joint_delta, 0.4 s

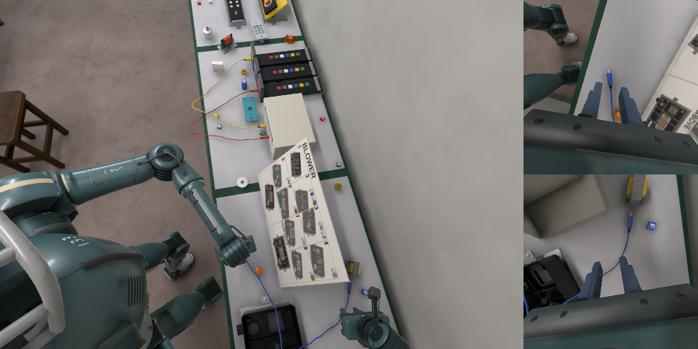R joints 98 72 -113 81 102 -69 -45, 473 -468 131, 8 12 -99, 79 -62 -1, 28. L joints 72 -8 -92 87 70 -97 162, 344 -106 96, 6 13 -99, 92 -39 0, 28. Torso joints 430. Base. Camera 338 -193 948, 26 24 -94, 75 -66 3

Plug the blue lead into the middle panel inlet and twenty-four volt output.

R413404510366539560470500 L482468489453486512508500 B500500500
